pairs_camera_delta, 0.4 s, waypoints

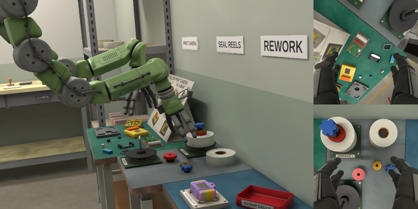R 98 104 1455, 38 89 26, 27 16 -95, 118, tips 18 -67 147, 18 67 147, -18 67 146, -18 -67 147. L -66 18 1693, 8 98 17, -69 18 -71, 126, tips 18 74 147, 18 -74 147, -18 -74 147, -18 74 147. Base. Camera 485, -8 -98 -18

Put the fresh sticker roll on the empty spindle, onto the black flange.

R: position x=+132 y=+48 z=-27 rotation rx=+3.1 ry=+1.7 rz=-10.9 grip=+1 thumb thumb_x=+0 thumb_y=+0 thumb_z=+0 index index_x=+0 index_y=+0 index_z=+0 middle middle_x=+0 middle_y=+0 middle_z=+0 ring ring_x=+0 ring_y=+0 ring_z=+0 | L: position x=+0 y=+0 z=+0 rotation rx=+0.0 ry=+0.0 rz=+0.1 | base forward=+0 left=+0 turn_left=+0.0
